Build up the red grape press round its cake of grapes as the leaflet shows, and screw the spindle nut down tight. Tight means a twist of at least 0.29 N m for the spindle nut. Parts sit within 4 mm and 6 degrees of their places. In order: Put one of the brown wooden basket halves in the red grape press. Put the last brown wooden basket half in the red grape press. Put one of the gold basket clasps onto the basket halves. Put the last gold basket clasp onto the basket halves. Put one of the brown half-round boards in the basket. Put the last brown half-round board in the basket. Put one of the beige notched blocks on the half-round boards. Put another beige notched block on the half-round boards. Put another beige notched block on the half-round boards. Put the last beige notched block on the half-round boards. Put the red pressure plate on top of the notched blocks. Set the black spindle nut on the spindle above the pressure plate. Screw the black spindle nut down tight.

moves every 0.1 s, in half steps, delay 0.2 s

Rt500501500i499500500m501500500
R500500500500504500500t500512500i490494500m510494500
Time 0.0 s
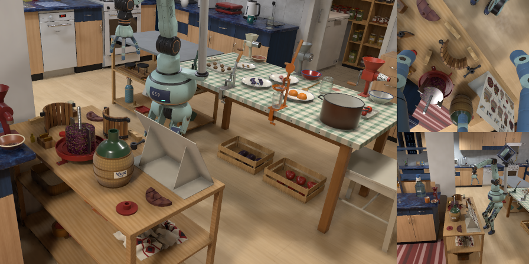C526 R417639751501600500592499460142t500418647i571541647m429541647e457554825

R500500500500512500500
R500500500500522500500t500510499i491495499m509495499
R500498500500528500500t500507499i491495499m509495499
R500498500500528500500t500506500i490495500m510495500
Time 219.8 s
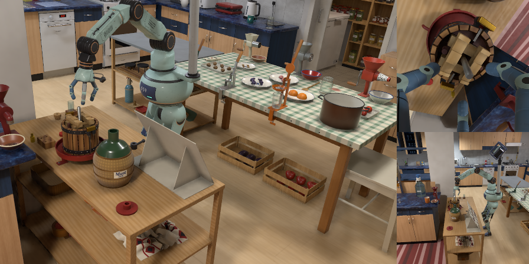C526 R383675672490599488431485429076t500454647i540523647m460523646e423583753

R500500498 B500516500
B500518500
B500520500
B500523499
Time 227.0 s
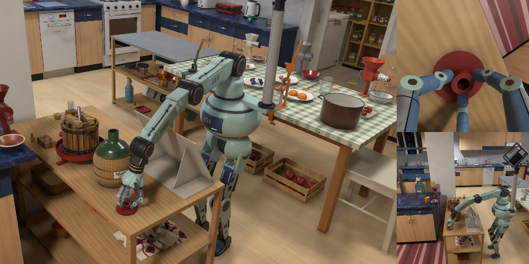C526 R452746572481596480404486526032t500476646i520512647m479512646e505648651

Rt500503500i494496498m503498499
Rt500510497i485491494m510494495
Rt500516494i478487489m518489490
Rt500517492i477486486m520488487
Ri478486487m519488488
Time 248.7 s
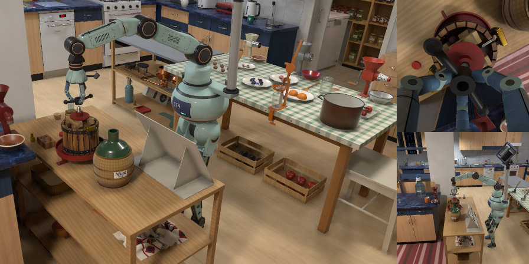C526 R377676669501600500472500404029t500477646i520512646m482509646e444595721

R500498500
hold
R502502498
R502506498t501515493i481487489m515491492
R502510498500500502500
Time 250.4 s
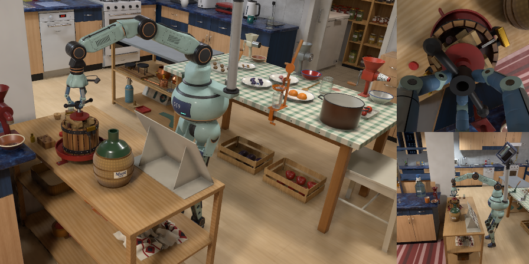C526 R377680668499600499472499404029t500476646i520511646m482509646e444596720

R500498500498518500500
R500498500498542500500
R502498500500564500500
R502500498500582500500
R502500498500590500500
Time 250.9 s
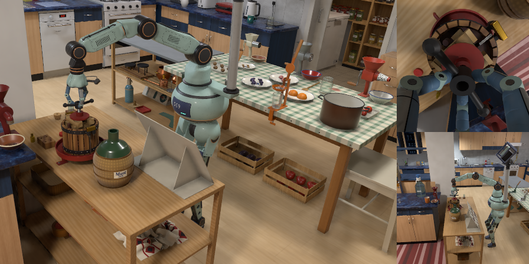C526 R377680668499600499446499416029t500476646i520511646m482509646e445596720

R502498498500590500500t501515493m515492493
R501500496498592500500
R501500496498594500500
R501500496498592500500
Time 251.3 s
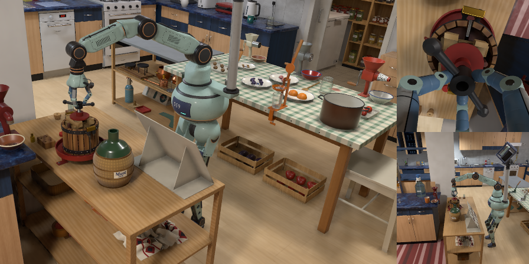C526 R377680669499600500408499462029t500476646i520511646m482509646e445596720

R501500496498590500500
R501500494498592500500
R501500494500592500500
R499500494500592500500
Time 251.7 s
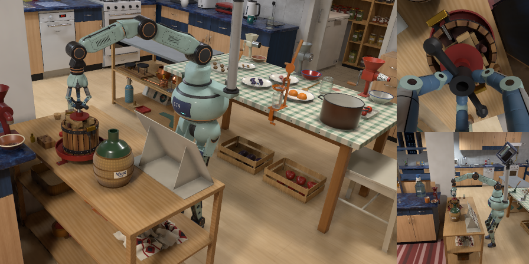C526 R378680669500600500405500530029t500476646i520512646m482509646e444597720

R499500494498592500500t501516493
R499500494498592502500
R497500493498592502500
R497500493498590500500t501515493i483486490m516492492
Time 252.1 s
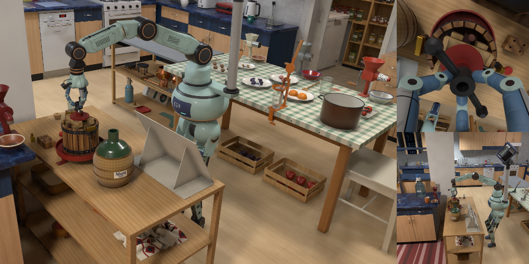C526 R378680669500600501455499589029t500477645i519513646m481510647e444597720

R497500495498590500500
R495500495500592502500
R495500495500590502500
R495498497498572502500
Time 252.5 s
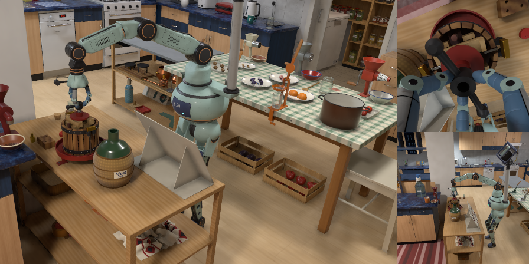C526 R378681668501600501514499599029t500478645i519513646m481510647e444598720

R495500497498552502500t501510495i487489493m512493494
R495500497500528502500t500503498i495496498m504497498
Rt500499500i501500500m499500500
Rt500496500i502501500m497501500
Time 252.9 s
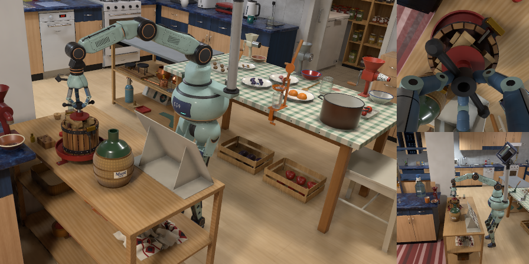C526 R378681668501600500559499581029t500478645i520514646m482511646e444598720

Rt500494501i504501500m496501500
Rt500491501i505501500m492503500
Rt500493501i505500499m492503499
Rt500497501i503500500m495502500
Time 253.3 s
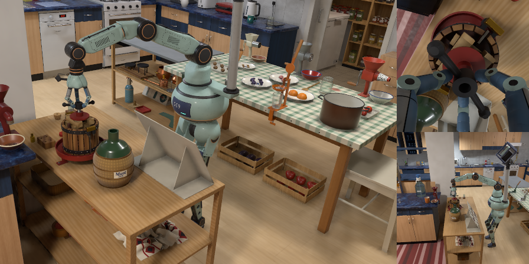C526 R377681668501600500560499580038t500473645i523516647m478514647e444598719

Rm499501500
Rm501500500
hold
hold
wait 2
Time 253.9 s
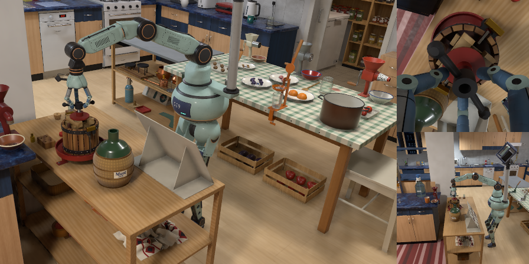C526 R377681668501600500559500580047t500469647i527516647m472516646e444598720

R500482500
R500466502500496500500t500505500i496497500m504498500
R499466506500484502500
R498478512500470502500t500505500i495497500m504498500
R495486515499456504500t500505500i495497500m504497500
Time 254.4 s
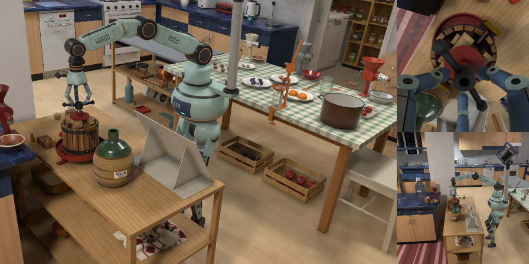C526 R377676668500600500557500582043t500471647i526515647m474515646e444597720

R493494517499448506500t500505500i495498500m504497500
R493496517498446508500t500505500i495497500m504497500
R492498519498444508500t500505500i495497500m504498500
R492496519499444506500t500505500i495497500m504498500
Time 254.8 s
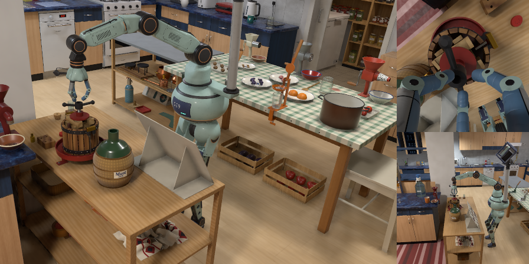C526 R376673671497600498526503597031t500478647i520512647m479512647e446591722

R492498519499444506500t500505500i495497500m504498500
R492498521499450506500t500505500i495497500m504498500
R493502525501458506500t500505500i495497500m504498500
R494510531499472504500t500505500i495497500m504498500
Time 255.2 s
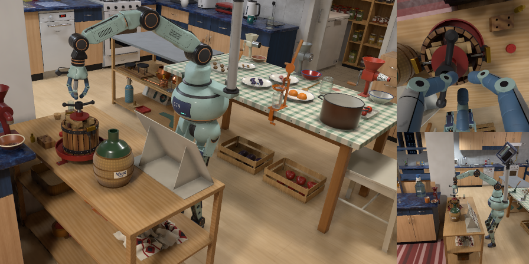C526 R374673676493600494479504598017t500485647i513508647m484509647e447585727

R499520536500486502500t500505500i495497500m504497500
R518528524500496500500t500505500i495497500m504497500
R540532504t500505500i494497499m505497500
R559522481t500505500m505497500
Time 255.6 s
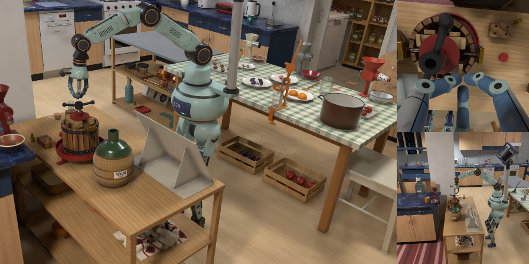C526 R373676682491599493466504594007t500490647i509505647m488507647e447583730

R566508464m505497500
R559502448m505497499
R544502433t500505498i494496497m505497498
R516504422t500505497i493494496m506497496
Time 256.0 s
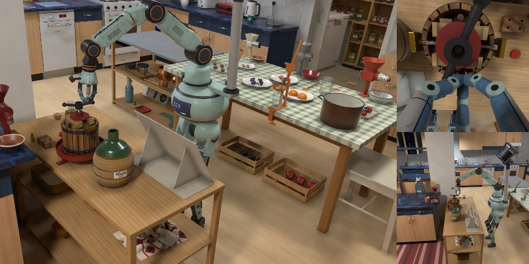C526 R386680678491599493466504594000t500494647i506505648m492505648e452578728

R487502422
R457502437
R436502455
R424504483i494495496
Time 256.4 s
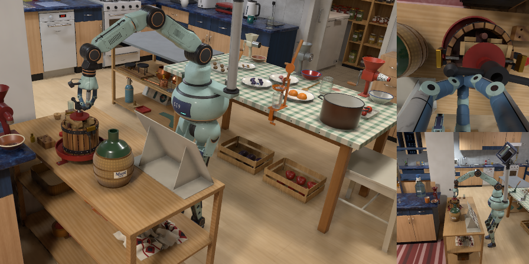C526 R388680661492599494466503594000t500494647i505505648m492505647e453583720

R420504511
R431504541
R448504567t500505497
R475508587m505503498
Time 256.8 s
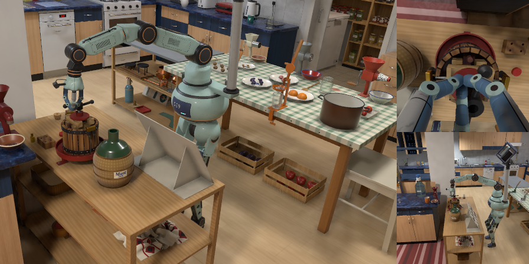C526 R371680659492599493466504594000t500492648i505504647m492499646e443603718

R505510587t500506497
R537500572
R561500551
R575502521m504500498
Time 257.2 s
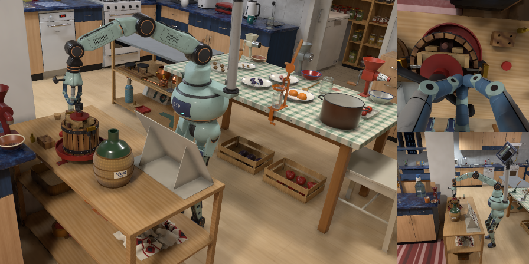C526 R369681675492599493466504594000t500493647i505504647m492503646e442594724

R579500493t500504498i495496497
R566500464
R550502441i495496497
R523502425
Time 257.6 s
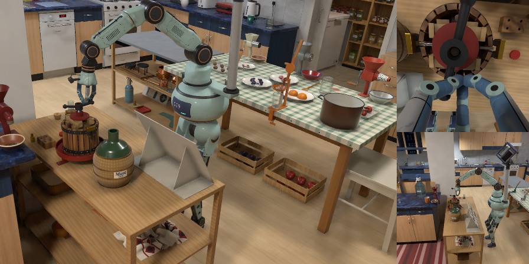C526 R385681678491599493466504594000t500494647i505505647m492504646e451579728

R495502422t500503498
R465504432
R441502448i495496497
R425502475
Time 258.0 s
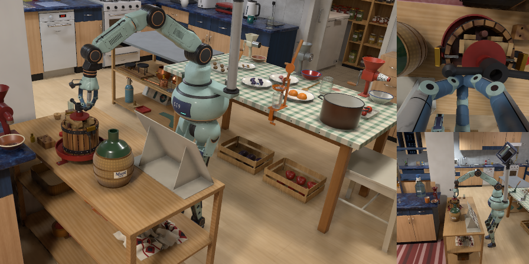C526 R388681662492599494466503594000t500493647i505505647m492504646e454583721

R420504504
R428504535
R444504558
R467506583t500505497
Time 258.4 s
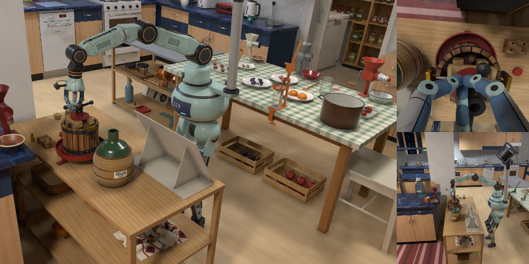C526 R373682658492599493466504594000t500492647i505504647m492500646e445601716

R497512589
R528506575m503503499
R553506560
R571500530
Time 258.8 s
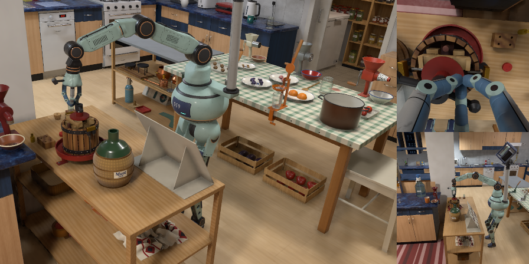C526 R370683676492599493466504594000t500492647i505504647m492502646e443591726

R579498503
R571500471
R556502444t500508496i490493493m510496495
R530502429t500513493i483489488m517492490
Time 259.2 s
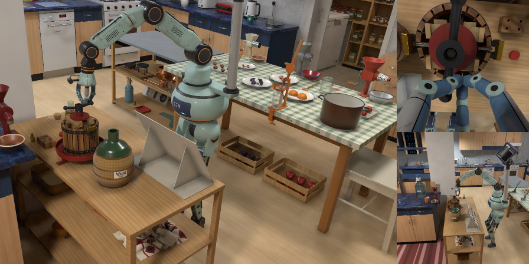C526 R384682679491599493466504594000t500493646i505505647m492504646e451580728

R503502423t500516491i480487485m519490487
R471504429
R447502440t500515492
R429502468m519490488
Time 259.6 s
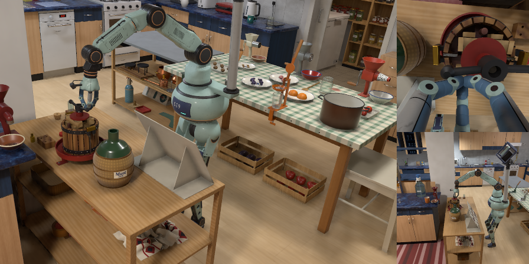C526 R389683663492599493466503594000t500495646i504505647m493503646e454582721

R422504495t500516492
R425504528t500516491
R438504547t500517491i481486485m520490487
R461504541
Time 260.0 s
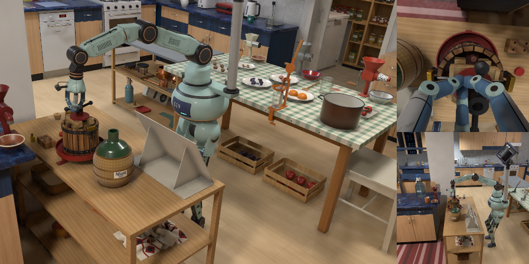C526 R373683659492599493466504594000t500494647i503504646m492500646e444603717

R483510523
Rt500514492i485488489m516494490
Rt500507496i493492495m508498496
R501502506t500503498i497494497m504501498
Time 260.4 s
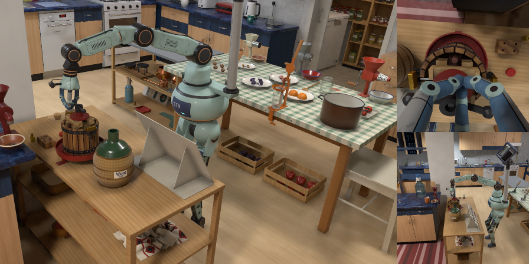C526 R367683664492599493466504594000t500495647i503505647m493502646e441605719

R501502537
R504504570m503501498
R524500576m504500498
R548502565
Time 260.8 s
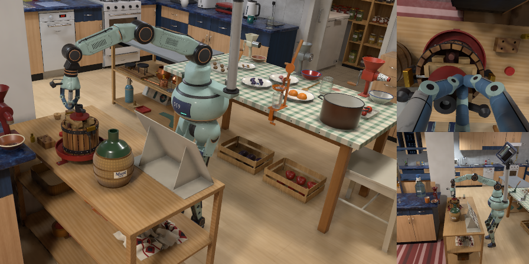C526 R368683671492599493466504594000t500493647i505505648m493503646e442597723

R568500538
R578500509
R574500478t500504497i496496496
R562502453t500505496i493494494m507498496
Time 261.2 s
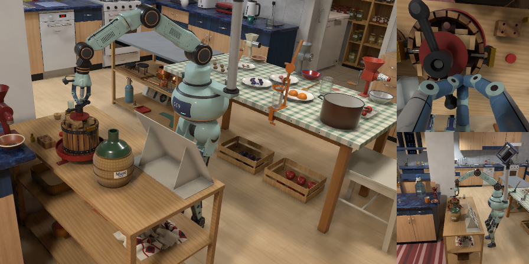C526 R379684680491599493466504594000t500493647i505505647m492504646e447584728

R538502432t500503498i496495497m504499498
R511502423
R482504427i496496498
R459504437t500503498i496496497
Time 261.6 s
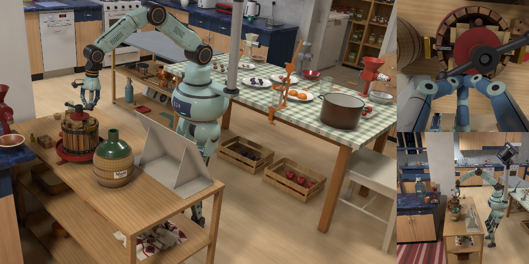C526 R390684669491599493466503594000t500494646i505505647m492504646e454580724

R455502459
R463502479
R477502491
hold
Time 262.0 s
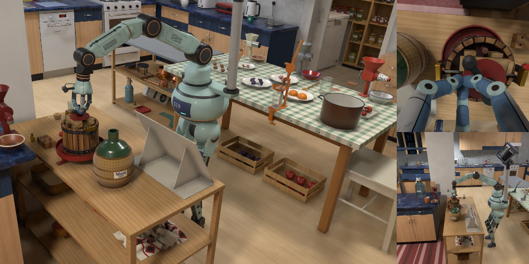C526 R382684657492599494466503594000t500493646i505505647m492504646e449595716

R498500500
hold
hold
R494500499
R490500500
